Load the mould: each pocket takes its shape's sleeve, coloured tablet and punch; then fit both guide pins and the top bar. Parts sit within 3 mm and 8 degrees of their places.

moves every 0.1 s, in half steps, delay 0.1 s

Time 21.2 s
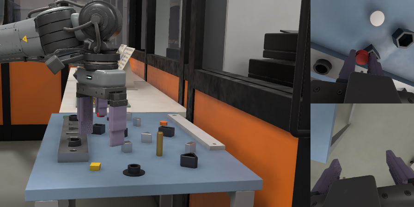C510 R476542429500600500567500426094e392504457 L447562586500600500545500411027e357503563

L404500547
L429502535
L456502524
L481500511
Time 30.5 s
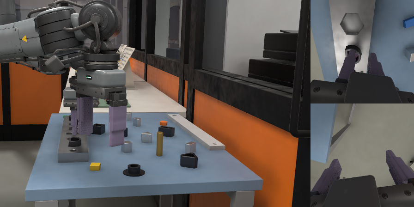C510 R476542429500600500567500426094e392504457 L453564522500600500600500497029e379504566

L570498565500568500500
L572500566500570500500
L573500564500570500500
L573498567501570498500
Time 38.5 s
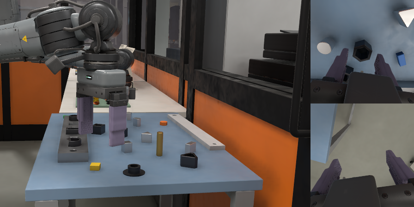C510 R476542429500600500567500426094e392504457 L473567567500600500505500400056e383504567

L500500500
L500502500501502498500
L500510500501504498500
L500520500500506500500
L500522500
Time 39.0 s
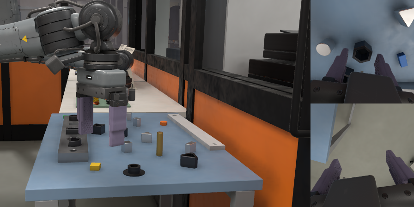C510 R476542429500600500567500426094e392504457 L473569567500600500502500400056e383504567

L500520500500502500472
L500514500
L500510500
hold
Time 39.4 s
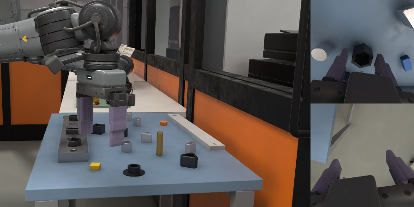C510 R476542429500600500567500426094e392504457 L473573567500600500501500400054e383504568

hold
hold
hold
hold
L501484498
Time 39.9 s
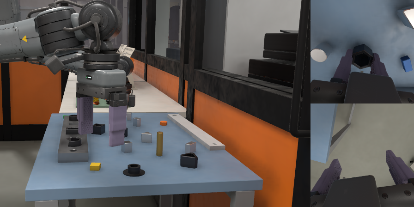C510 R476542429500600500567500426094e392504457 L473573567500600500501500400039e383504568

L496468495
L481452478500496500500
L462442456500492500500
L440454432500490500500
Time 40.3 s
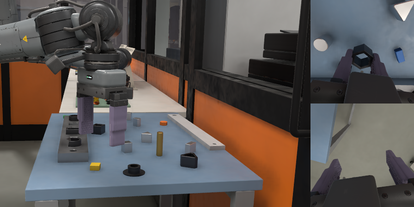C510 R476542429500600500567500426094e392504457 L468563562501600500504500400039e378505566

L427474418500488500500e436502496
L421490412499486502500
L422498411499486502500
L426506416499486502500
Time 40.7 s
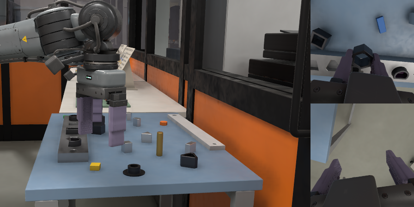C510 R476542429500600500567500426094e392504457 L451559543500600500514500401039e364504568

L435512428500488500500
L456516450
L477518473497496501500
L493512488
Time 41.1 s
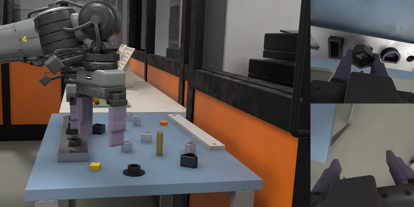C510 R476542429500600500567500426094e392504457 L441563532500600500520500402039e360504573

L498504496
hold
hold
L500508500503502499500
L499516502
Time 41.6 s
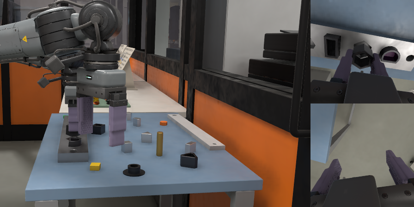C510 R476542429500600500567500426094e392504457 L441564531500600500520500402039e360504573

L501518503
L499518502
L500516500
L502516501500500500510
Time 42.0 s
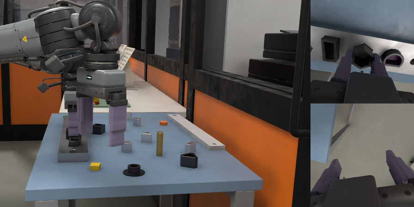C510 R476542429500600500567500426094e392504457 L440568532500600501520501402039e361504574

L502512501500500500507
hold
hold
hold
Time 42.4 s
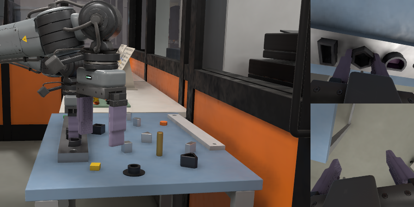C510 R476542429500600500567500426094e392504457 L441570532500600501520501402046e361504574

hold
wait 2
L500482500
L504466501500498500500
L528470509500488500500
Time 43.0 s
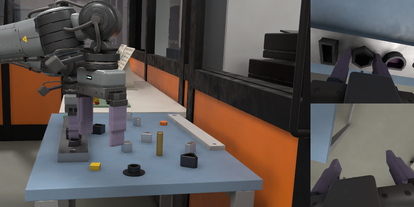C510 R476542429500600500567500426094e392504457 L441567532501600501520501402046e361504573

L557482518500476500486
L585492527500468500500
L596498532500462500500
L592506531500462500500
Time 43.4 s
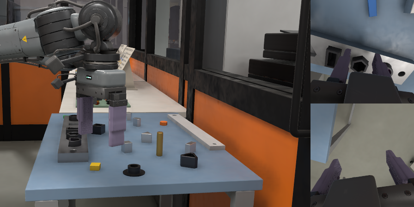C510 R476542429500600500567500426094e392504457 L455564536500600501539500408035e372505567

L581514527500468500500
L556516517500478500500
L531512511498486499500
L511508505
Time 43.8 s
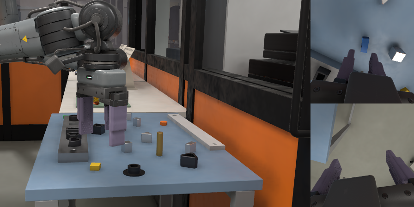C510 R476542429500600500567500426094e392504457 L470566541500600500558500418032e383504563

L503502502
hold
hold
L500516500503498499500
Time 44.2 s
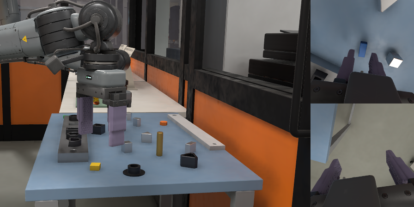C510 R476542429500600500567500426094e392504457 L471567542500600500559500419032e384504563

L501530498503496499500
L501534498
L499530497500500500475
L498522499
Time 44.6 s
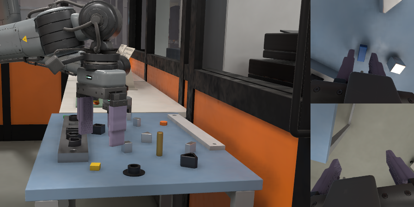C510 R476542429500600500567500426094e392504457 L472573541500600501560501420032e385504564

L500512500
hold
hold
L500502500
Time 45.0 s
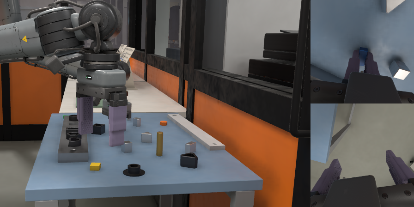C510 R476542429500600500567500426094e392504457 L472575541500600501560501420015e385504563

hold
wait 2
L500486500
L494468501
L472450506500510500500
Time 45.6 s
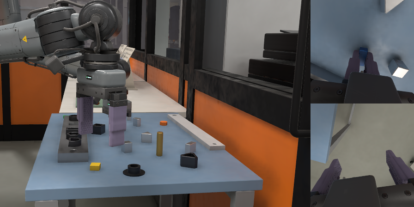C510 R476542429500600500567500426094e392504457 L471572541500600501560500420015e384504564

L446440510499520502500
L414456515499530502500
L393478518500538500500
L390492519500540500500
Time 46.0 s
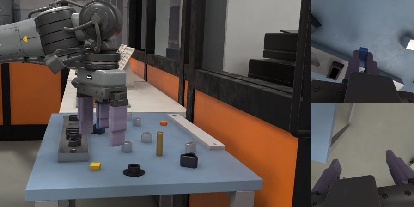C510 R476542429500600500567500426094e392504457 L454562544501600500541500409015e366505569

L403498517501536503500
L432500513501528503500
L460502507500516500500
L481502504500506500500
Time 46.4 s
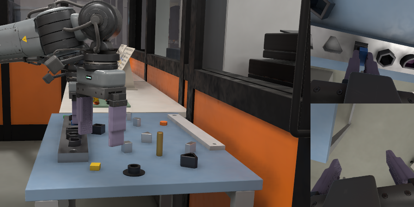C510 R476542429500600500567500426094e392504457 L438562547500600500521500402015e351502572

hold
hold
hold
L500506500
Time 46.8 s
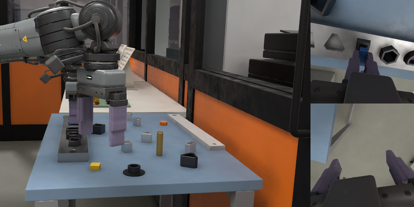C510 R476542429500600500567500426094e392504457 L437562548500600500521500402015e350502573

L499514502500502500500
L499518502
L500516500500500500510
L500510500500500500508
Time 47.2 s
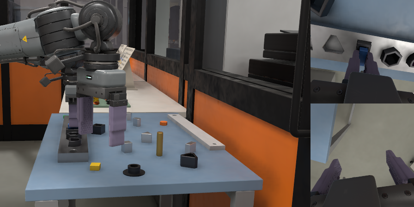C510 R476542429500600500567500426094e392504457 L437566548500600500520500402015e351502573

L500504500
hold
hold
hold
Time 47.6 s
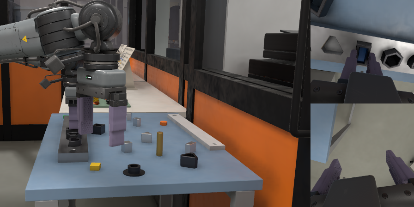C510 R476542429500600500567500426094e392504457 L437566548500600500520500402023e351502573

hold
hold
L502492504
L507484512500506500500
L519486534500518500500
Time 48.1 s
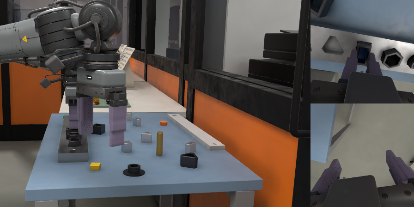C510 R476542429500600500567500426094e392504457 L437565548500600500519500402023e351502572

L530492556500528500531
L539496576500536500500
L545502585500542500500
L544508579500538500500
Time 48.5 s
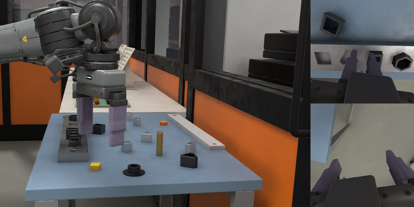C510 R476542429500600500567500426094e392504457 L445563562500600500496500400023e356503564

L535514566502532501500
L524516544503524499500
L514514526501514498500
L504508512
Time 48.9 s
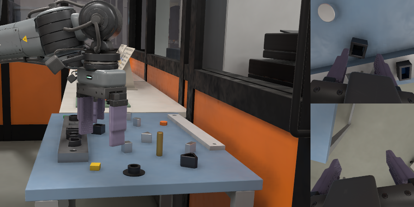C510 R476542429500600500567500426094e392504457 L452566574500600500474500404054e363504564

L501502503500500500500
L500500500
hold
L500502500
L501510498
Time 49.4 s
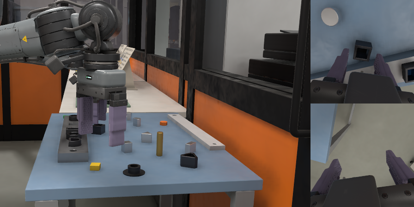C510 R476542429500600500567500426094e392504457 L452567575500600500473500404054e363504565

L501520498
L500522500
L500520500500500500472
L502514501
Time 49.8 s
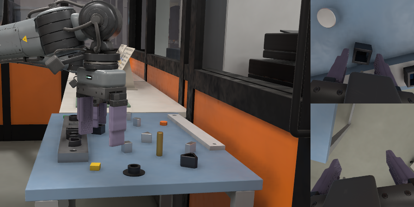C510 R476542429500600500567500426094e392504457 L452571575500600500473500404054e364504567

L502508501
L500504500
hold
hold
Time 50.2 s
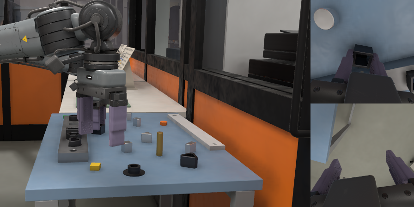C510 R476542429500600500567500426094e392504457 L452573575500600500473500404036e364504567

hold
hold
L498472499
L496446499500496500500
L472448506500480500500
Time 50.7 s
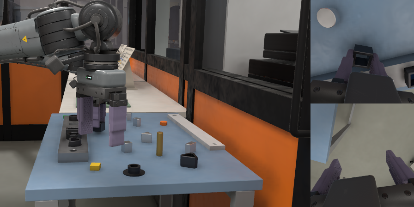C510 R476542429500600500567500426094e392504457 L452567575500600500474500403036e363504564

L442464512500464500500
L417484517500452500500
L414498518500446500500
L434504514500458500500
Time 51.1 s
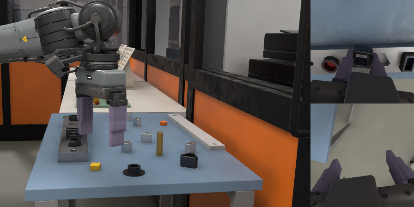C510 R475542429500600500567500426094e392504457 L436562579501600500508500400036e348501559

L460506510500474500500
L482504505499488502500
hold
L500498500502500501500
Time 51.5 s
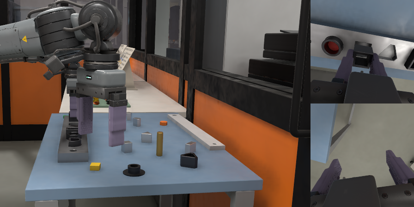C510 R476542429500600500567500426094e392504457 L430563580500600499520499402036e344499557

hold
L500500500
L501502498
L503508499
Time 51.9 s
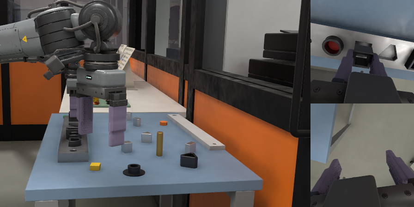C510 R476542429500600500567500426094e392504457 L430563580500600500520500402036e343499558

L501516503498500499500
L501518503
L500518500
L500518500
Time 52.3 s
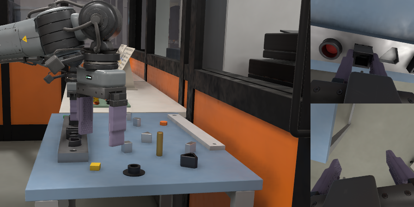C510 R476542429500600500567500426094e392504457 L431567580500600499520499402036e344499558

L500518500500502500510
L500510500500500500507
hold
L500502500
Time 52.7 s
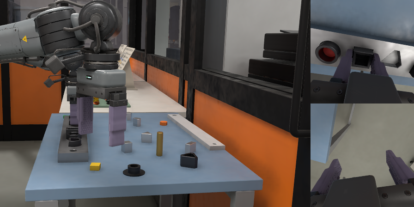C510 R476542429500600500567500426094e392504457 L431570580500600500520499402045e344499559

hold
hold
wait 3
L500478500
L505460503500504500500
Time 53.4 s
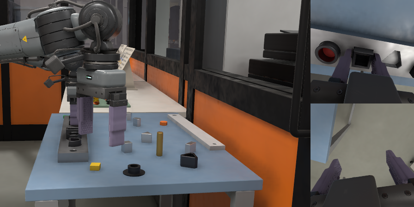C510 R476542429500600500567500426094e392504457 L431569580500600500520500402043e344499558

L529466514500518500500
L558482531500534500497
L585492546500548500500
L597496552502558501500
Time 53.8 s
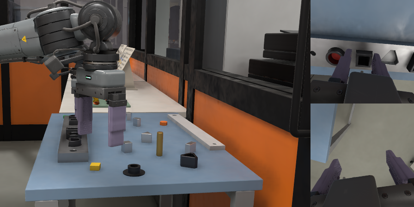C510 R476542429500600500567500426094e392504457 L439563585500600499502499400043e357503558

L601498554503560499500
L600500556501560498500
L601502554500560500500
L601504554500558500500
